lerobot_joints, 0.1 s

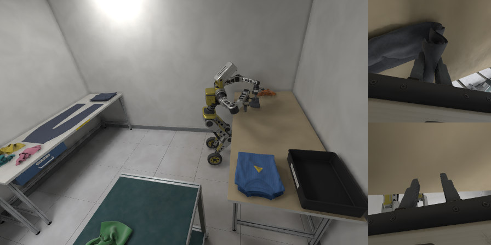R joints 116 79 -96 135 -72 100 -120, 286 -281 931, 0 0 -100, -4 -100 0, 42. L joints 95 26 -94 81 -61 70 34, 481 10 889, -13 -48 -87, -24 -83 50, 20. Torso joints 300. Base. Camera -172 -1970 1913, -11 84 -54, 99 5 -13
{"right_j1.pos": 115.6, "right_j2.pos": 78.9, "right_j3.pos": -95.8, "right_j4.pos": 135.4, "right_j5.pos": -72.4, "right_j6.pos": 99.9, "right_j7.pos": -120.2, "right_grip.pos": 39, "left_j1.pos": 95.1, "left_j2.pos": 25.7, "left_j3.pos": -94.5, "left_j4.pos": 80.6, "left_j5.pos": -61.1, "left_j6.pos": 70.3, "left_j7.pos": 34.2, "left_grip.pos": 18, "t1.pos": 299.5, "forward.pos": 0.0, "left.pos": 0.0, "turn_left.pos": 0.0}

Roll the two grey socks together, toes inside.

{"right_j1.pos": 115.6, "right_j2.pos": 78.9, "right_j3.pos": -95.8, "right_j4.pos": 135.4, "right_j5.pos": -72.4, "right_j6.pos": 99.9, "right_j7.pos": -120.2, "right_grip.pos": 39, "left_j1.pos": 98.9, "left_j2.pos": 21.3, "left_j3.pos": -97.6, "left_j4.pos": 80.8, "left_j5.pos": -64.8, "left_j6.pos": 72.0, "left_j7.pos": 41.3, "left_grip.pos": 18, "t1.pos": 299.5, "forward.pos": 0.0, "left.pos": 0.0, "turn_left.pos": 0.0}
